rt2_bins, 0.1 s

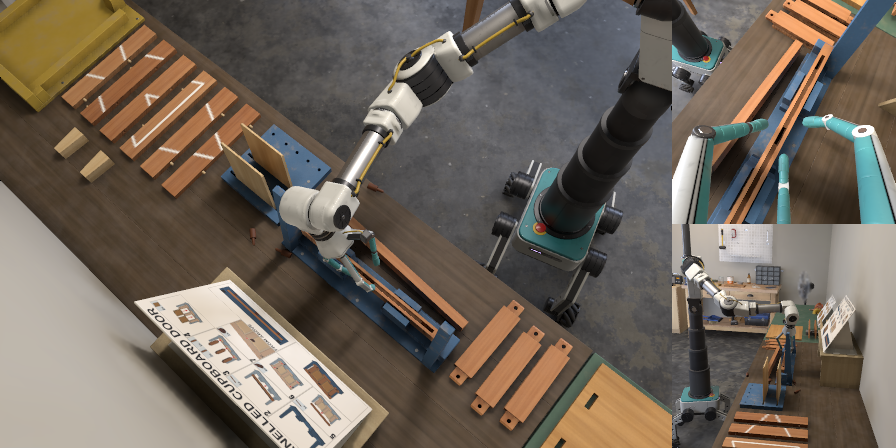R 612 -418 934, 1 45 -89, 97 -23 -11, 59, tips 0 -32 200, 33 19 200, -33 19 200. Base. Camera 949 -213 2255, -29 -23 -93, -45 89 -8

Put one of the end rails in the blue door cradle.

0 128 128 128 128 128 128 177 128 128 128 127 127 128 129 127 128 128 128 128
